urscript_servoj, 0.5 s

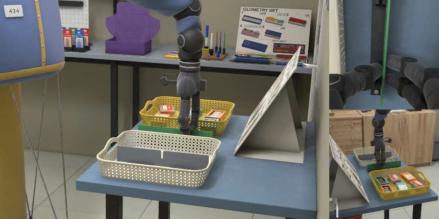R joints 106 10 -120 82 -66 19 48, 852 29 51, -1 -1 -100, -41 91 0, 2, tips 0 -13 176, 15 11 178, -15 11 178. Torso joints 674. Base. Camera 1756 -1226 532, -60 76 -26, 78 62 2
servoj([1.8453, 0.1702, -2.0866, 1.4306, -1.1523, 0.3314, 0.8336])
rq_move(252)
set_thumb([0.000, -0.013, 0.176])
set_index([0.015, 0.011, 0.178])
set_middle([-0.015, 0.011, 0.178])
set_torso([0.674])
set_base([0.000, 0.000, 0.0000])

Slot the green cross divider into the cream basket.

servoj([1.8813, 0.1784, -2.0704, 1.4392, -1.1792, 0.3597, 0.8112])
rq_move(255)
set_thumb([0.000, -0.002, 0.172])
set_index([0.015, 0.002, 0.174])
set_middle([-0.015, 0.003, 0.175])
set_base([0.000, 0.000, -0.0005])
